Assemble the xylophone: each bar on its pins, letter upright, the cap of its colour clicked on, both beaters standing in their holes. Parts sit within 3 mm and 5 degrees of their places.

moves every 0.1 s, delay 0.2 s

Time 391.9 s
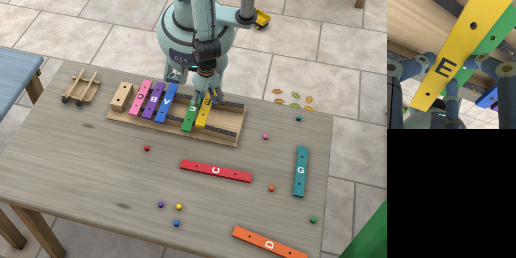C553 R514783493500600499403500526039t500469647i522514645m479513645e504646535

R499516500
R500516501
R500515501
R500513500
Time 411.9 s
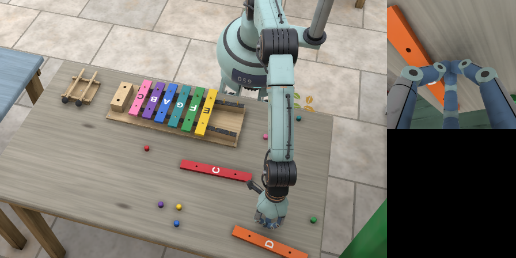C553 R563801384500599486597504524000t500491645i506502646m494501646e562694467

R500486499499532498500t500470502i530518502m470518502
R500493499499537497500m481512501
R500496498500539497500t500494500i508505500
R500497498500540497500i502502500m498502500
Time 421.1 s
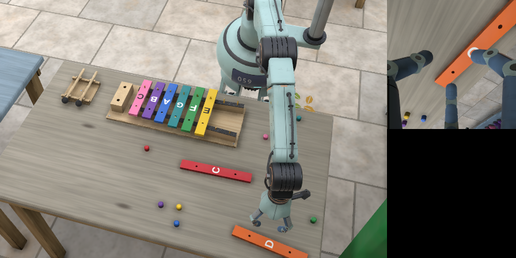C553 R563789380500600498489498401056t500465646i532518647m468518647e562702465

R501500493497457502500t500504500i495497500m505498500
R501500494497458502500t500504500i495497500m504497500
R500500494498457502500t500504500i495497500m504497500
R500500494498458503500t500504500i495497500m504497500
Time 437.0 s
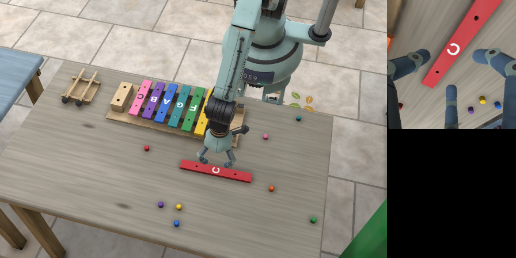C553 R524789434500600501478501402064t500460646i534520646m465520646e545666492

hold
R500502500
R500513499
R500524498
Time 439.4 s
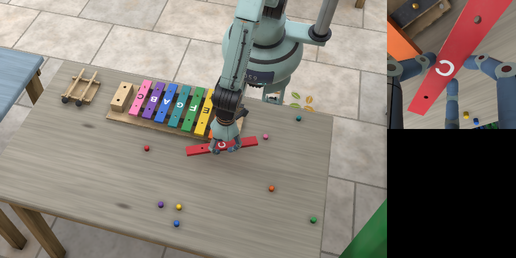C553 R531790453500600499533499406038t500469647i521514645m479514645e549655502

R515492539501461500500
R516492542501462500500i499491498m500491499
R517492542501465500500
R514493536501472500500
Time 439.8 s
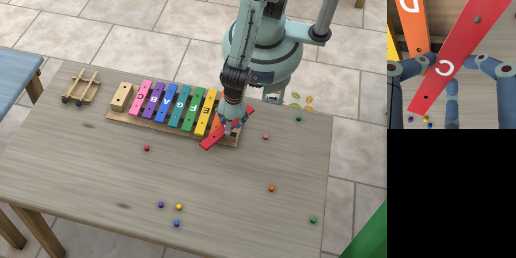C553 R539785473500600500584500446039t500469647i521514645m479513645e553646512

R510495527501481500500
R505497514501490500500
R502499504
hold
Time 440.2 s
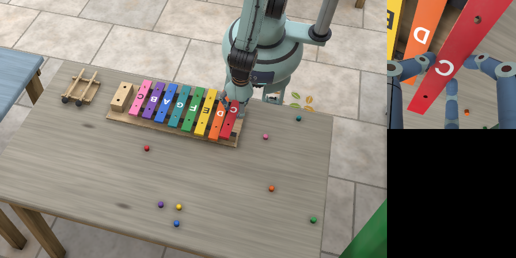C553 R543783485500600500597500474039t500468647i521513645m478513645e556642519

hold
R501506500
R502512500499500500500
R501516500
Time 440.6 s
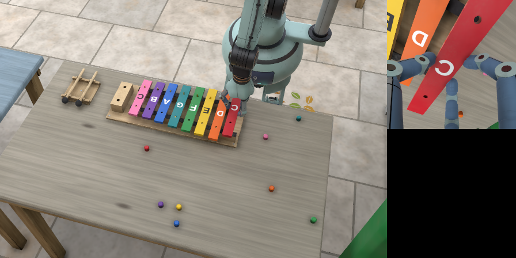C553 R543783485500600500597500474039t500468647i521513645m478513645e556642518

R500516500
R500515500
R500514500
R500513500
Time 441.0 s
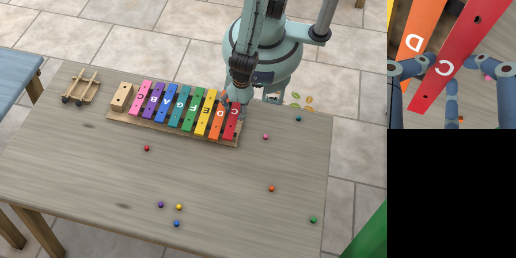C553 R544791485500600500597500474039t500468647i521513645m478513646e554646512

R500511500
hold
hold
R500500500
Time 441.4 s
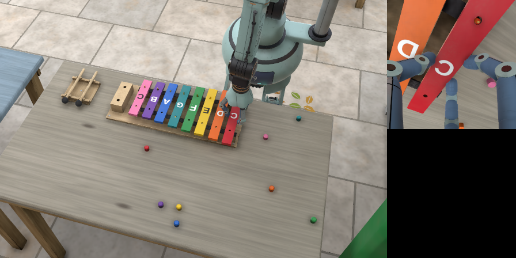C553 R544795485500600500597500474039t500468647i521513645m478513645e552649508

hold
R500501500500500500500t500510497i499496499m501495499
Rt500504499i500498500m500498500
Rt500499500i501500500m499500500
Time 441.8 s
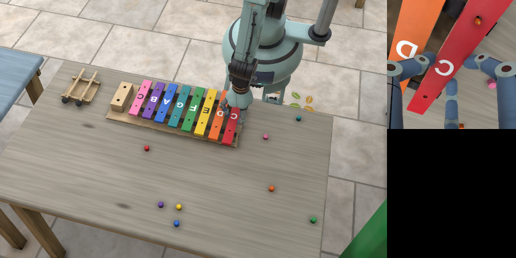C553 R544796485500600499597500474039t500468647i521514645m478513645e552650507

Rt500497500i503501500m497501500
Rt500495500i505502500m495502500
R500500500t500495500i509503501m491504501
hold
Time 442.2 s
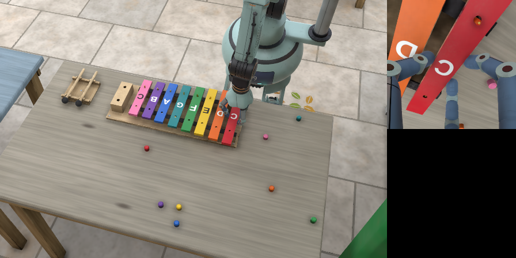C553 R544796485500600499597500474045t500465647i524515645m476515646e552650507

hold
R500498500t500506500i495497501m505497501
R501487498t500512500i490494500m510494500
R504478492500501500500t500512500
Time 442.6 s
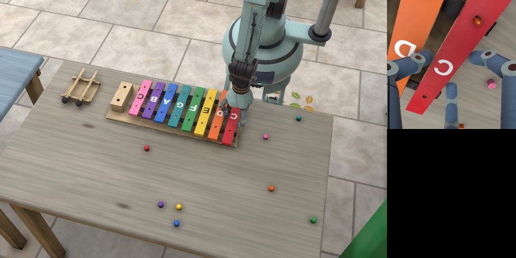C553 R544795485500600499597500474054t500464647i530517647m470517647e552649508

R515481476500503500500t500506498i492495497m508495497
R525491459500505500500t500507497i491495496m509494496
R530499449500506500500t500501500i500500501m501500500
R531502448500508499500t500510497i490494496m510494496
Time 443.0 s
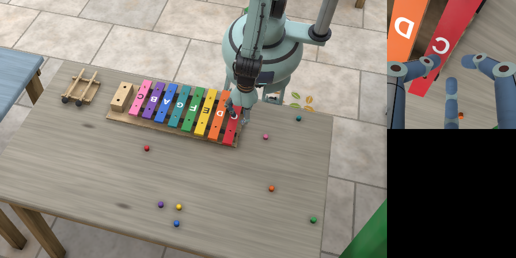C553 R550788475499600499595500470028t500476645i518510644m482510645e558647510

R531502448500509499500t500517493i481489489m519489489
R531503449499509499500t500497501i503502501m497502502
R531503448499509500500t500491504i511506505m489506505
R531503449500509500500
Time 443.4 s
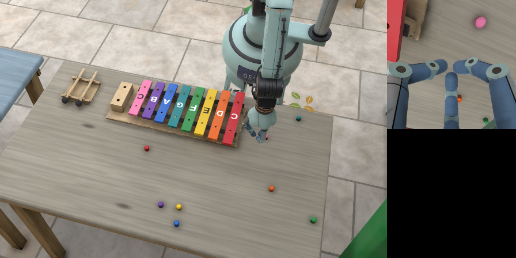C553 R565789450500600500590500457011t500484643i510506642m490506642e564654500

R531503448500509499500
R530503449499509499500
R530503449499509499500
R531503449499509500500
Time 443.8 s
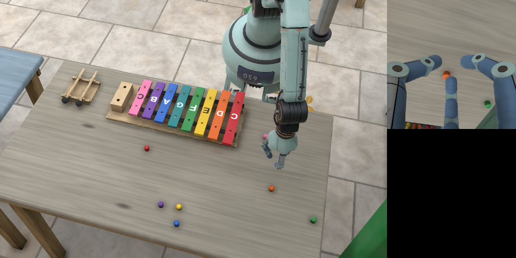C553 R577790431500600501584501446030t500476646i520511646m480511646e571664489

R530503449499509500500
R530503449499508499500
R530503449499508499500
R528503452499507500500
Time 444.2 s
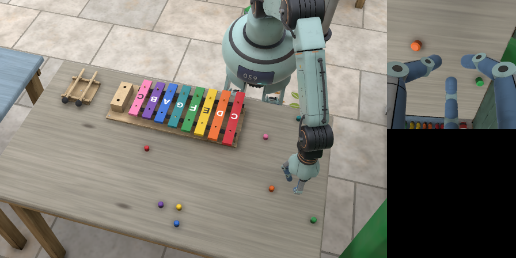C553 R591791408500600501576500435031t500476647i520511646m480511646e578680478

R523502460499505500500
R516501472499503500500
R508500486
R502500495
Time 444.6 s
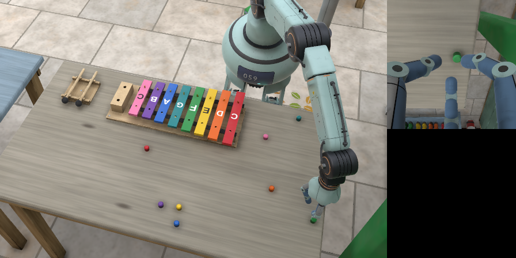C553 R601792392500600501571501429031t500476647i520511646m480511646e584699471

hold
hold
R500510500
R499521499
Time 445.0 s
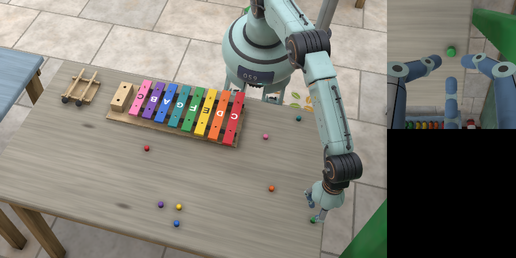C553 R602792391500600500571500429031t500476647i520511646m480511646e585701471

R499527499
R499527499t500506500i496498500m504498500
R499523500t500502500i499500500m501500500
R500516500t500507498i491495497m508496497
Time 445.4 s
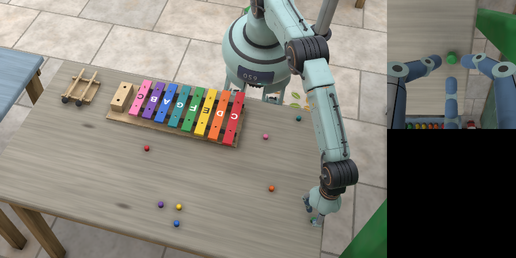C553 R601804390500600501571500429027t500479647i519511646m481511646e585708469

R500508500t500505500i496498500m503498500
hold
Rt500503501i499499502m501500502
Ri497498501m503499501
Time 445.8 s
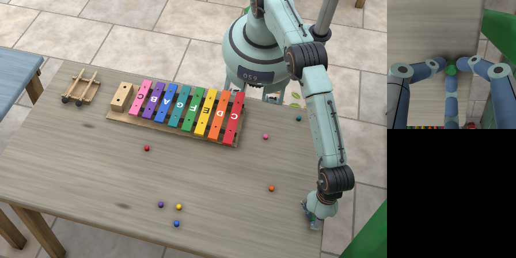C553 R601807390500600500571500429018t500484646i515508646m484509646e585711468

Rm504498500
Rt500506497i493496496m507496496
R500498500t500512494i486493491m513492492
R499487502t500512493i485492490m514492491
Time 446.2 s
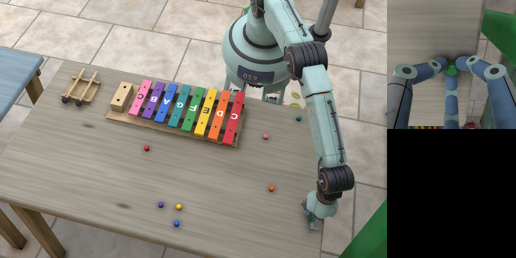C553 R601807390500600500571500429015t500486647i513507647m486508647e585711468

R495476507
R482476523t500513493i484491490m516491490
R470483539t500514492i482490488m518489488
R464488547t500515492i481490488m519489488
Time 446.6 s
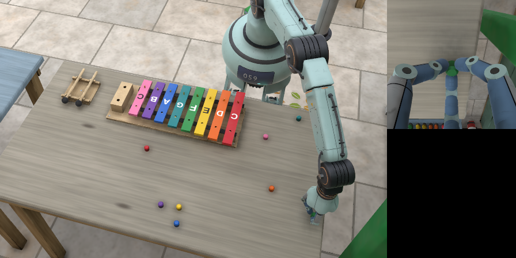C553 R598799395500600500571500429012t500487645i512507646m487508646e582698471

R463491548
R463493548
R463493549
R463493550
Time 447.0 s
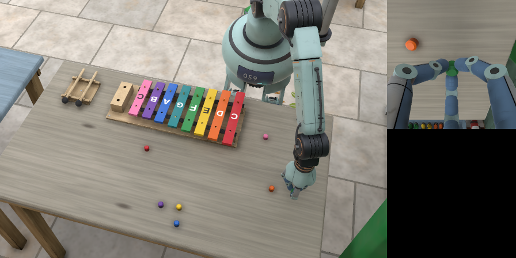C553 R582795415500600499571499429012t500487645i512506645m487508646e573676480

R463493550501500500500
R463493549
R462492549
R462492549
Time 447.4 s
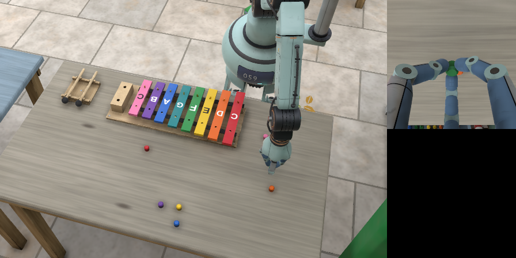C553 R566792436500600499571499429012t500487645i512507645m487508646e565662491

R462493549
R463493548
R462493549
R463493549
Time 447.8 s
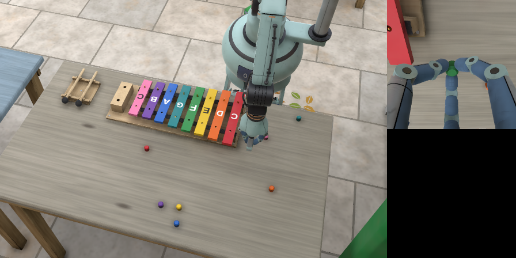C553 R549789457501600499571499429012t500487645i512507645m487508646e557653502

R462493550
R463493549
R463493548
R463493548
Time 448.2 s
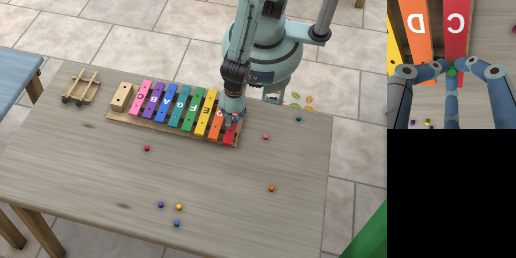C553 R531785481501600499571499429012t500487645i512507645m487508646e551646514

R462493548
R463493548
R465493546
R471495537
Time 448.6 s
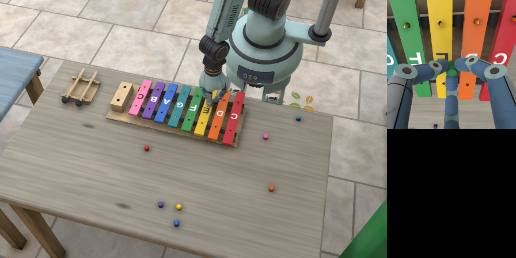C553 R517783499501600499571499429012t500487645i512507645m487508646e545642524

R479497526
R489498513
R496499504i481491488m518488487
hold
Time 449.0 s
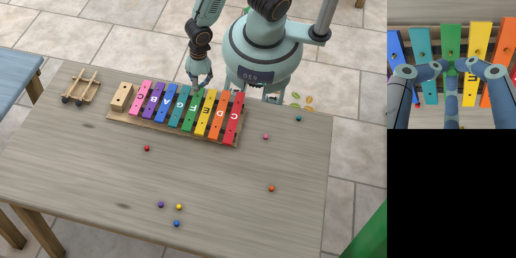C553 R508781511501600499571499429012t500487645i512507645m487508646e542641529

hold
R500509498t500513493i483491489m517489489
R501517498t500511494i485492491m515491491
R501519498t500510495i487493492m514492492
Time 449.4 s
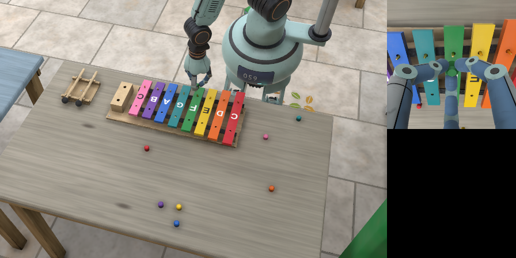C553 R507783511500600500571500429012t500487645i512507645m487507645e541642528

R500518499t500509496i488494493m513492493
R500516500i488494494m512493493
R500513501t500512494i484492491m515490491
R500509500t500522487i473486480m527484480
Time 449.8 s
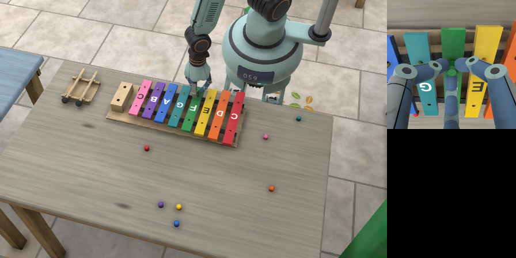C553 R508790510501600500571500429012t500487646i512507645m486507645e535646523

R500505500t500528481i467481471m534480471
R500506500
R500509500m534480470
R500510500t500527481i467481471m534480469
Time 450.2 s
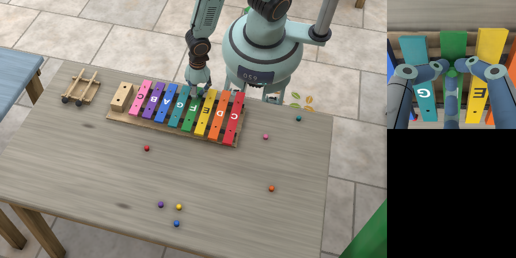C553 R508792510500600500571500429011t500488645i511507644m487507645e533648522

R500509500i467484471
Ri471495478m532478472
R504506500501500499500
R504501500
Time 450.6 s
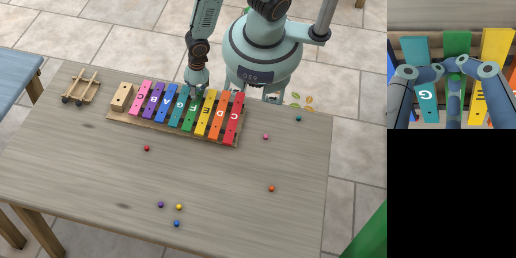C553 R506794510499600499571500429006t500493642i507492639m492513642e532649521

R505496500
R505495501
R505496501
hold
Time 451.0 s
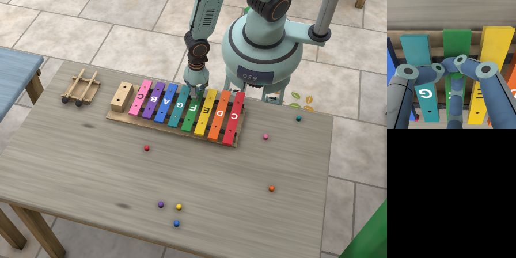C553 R507793510500600500571500429007t500493642i507491640m494514643e533648522

R504499501t500522486i473497479m526474473
hold
hold
Rt500516490i478500486m520476480
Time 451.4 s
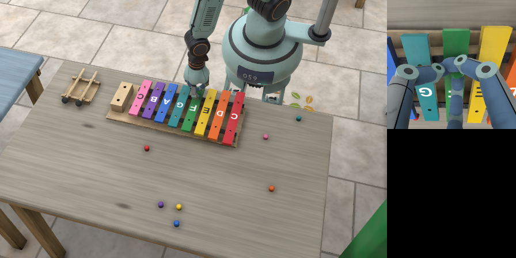C553 R507792510500600500571500429006t500493642i507491640m494514643e533648522

R504501501t500511494i485504492m514479487
Rt500506497i491507497m508483492
R504502501t500503499i494509499m505485494
Rt500501500i496510501m503487496
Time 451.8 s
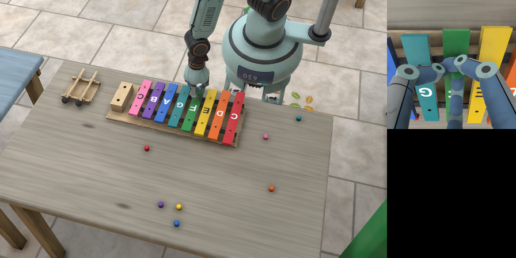C553 R507792510500600500571500429007t500492643i508492640m492513644e533648522

Rt500501500i496510501m505490496
Ri496510501m507493496
Ri496510501m508495496
R502500500t500502499i497509501m508496496
